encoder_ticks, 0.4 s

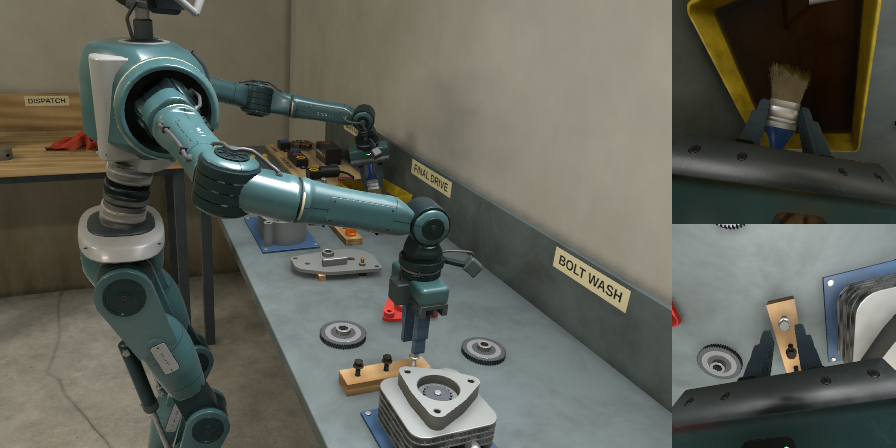R joints 37 81 -48 77 -95 78 -7, 387 -589 72, 0 0 -100, 0 -100 0, 28. L joints 73 20 -76 46 -118 74 -82, 666 231 62, 24 9 -97, -92 33 -20, 38. Torso joints 458. Base. Camera -41 -1336 606, 33 87 -37, 94 -34 5
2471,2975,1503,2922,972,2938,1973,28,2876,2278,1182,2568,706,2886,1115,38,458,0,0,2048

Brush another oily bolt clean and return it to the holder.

2416,3087,1480,3019,1052,2873,1989,28,2876,2276,1182,2566,707,2886,1114,28,458,0,0,2048
